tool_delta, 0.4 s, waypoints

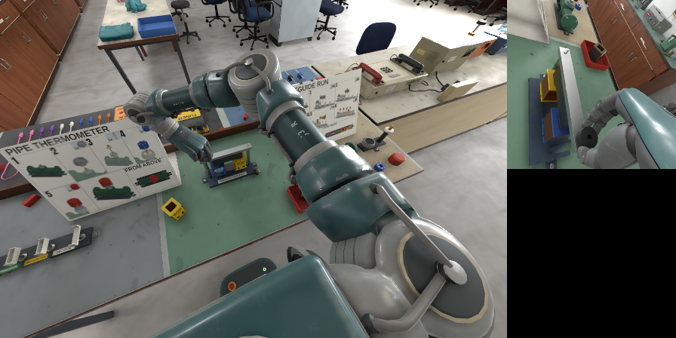R -185 487 364, 0 100 0, 96 0 -27, 21, tips 15 27 124, 24 63 125, 6 63 125, -10 42 56, -22 42 51. Base. Head -24 57. Camera 654, 0 84 54, 100 0 0

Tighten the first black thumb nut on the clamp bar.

R501501501500500606485t503516496i498491497m500494497r500500500l500500500 B500500500
